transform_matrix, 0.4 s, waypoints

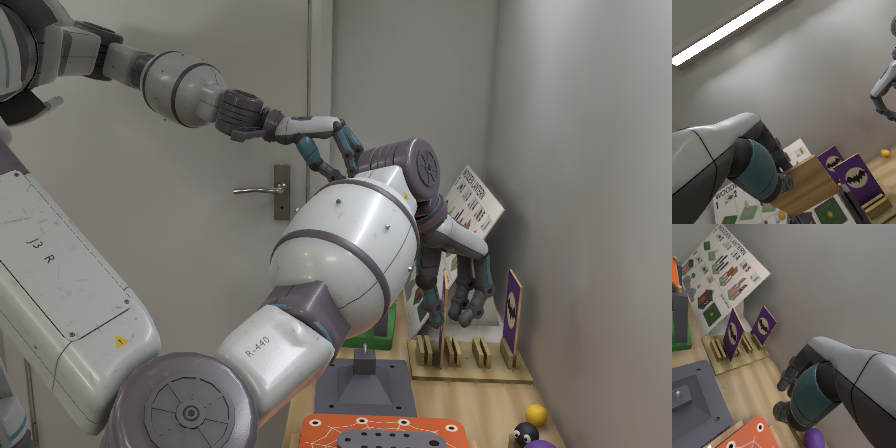R 668 -89 1019, 0 0 -100, 94 34 0, 18, tips 21 39 153, 30 77 155, 6 77 155. L 593 306 1140, 56 -19 -81, -77 23 -59, 0, tips 21 -45 153, 30 -64 154, 6 -65 155. Base. Camera 335 -972 1414, 17 95 -27, 98 -17 2
right matrix: -0.340 0.940 0.002 0.668 0.940 0.340 -0.003 -0.089 -0.004 0.001 -1.000 1.019; gripper: 0.018; thumb: 0.021 0.039 0.153; index: 0.030 0.077 0.155; middle: 0.006 0.077 0.155
left matrix: -0.295 -0.773 0.561 0.593 -0.955 0.230 -0.185 0.306 0.014 -0.591 -0.807 1.140; gripper: 0.000; thumb: 0.021 -0.045 0.153; index: 0.030 -0.064 0.154; middle: 0.006 -0.065 0.155
base: 0.000 0.000 0.000

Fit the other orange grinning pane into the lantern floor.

right matrix: -0.340 0.940 0.002 0.669 0.940 0.340 -0.003 -0.089 -0.004 0.001 -1.000 1.018; thumb: 0.022 0.039 0.154
left matrix: -0.291 -0.943 0.161 0.654 -0.957 0.286 -0.056 0.288 0.007 -0.170 -0.985 1.158; thumb: 0.022 -0.061 0.148; index: 0.029 -0.053 0.150; middle: 0.006 -0.059 0.152
